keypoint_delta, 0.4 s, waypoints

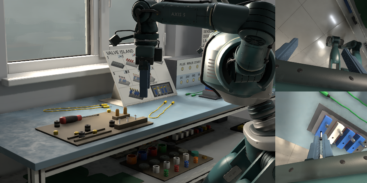R 419 352 2109, 0 100 0, 4 0 100, 8. L 23 217 1072, 0 100 0, 8 0 100, 110. Base. Camera 475, 0 21 98, 100 -1 0

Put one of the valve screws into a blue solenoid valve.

R501511500499499508499499492 L500500500
